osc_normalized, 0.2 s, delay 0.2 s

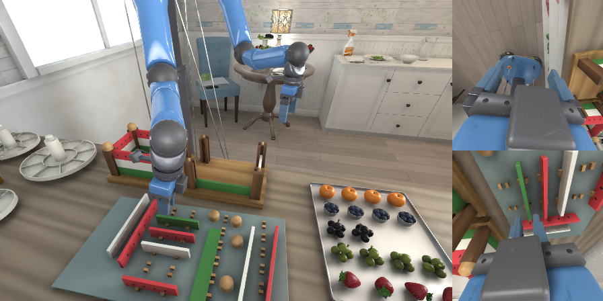R 414 -569 88, -19 -7 -98, 39 -92 -1, 24. L 532 -15 164, 0 0 -100, 0 -100 0, 94. Base. Camera 768 -806 539, -46 68 -57, 83 55 -1

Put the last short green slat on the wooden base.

[0.000, 0.000, 0.000, 0.000, 0.000, 0.000, 0.49, 0.000, 0.000, 0.000, 0.000, 0.000, 0.000, -1.00, 0.000, 0.000, 0.000]
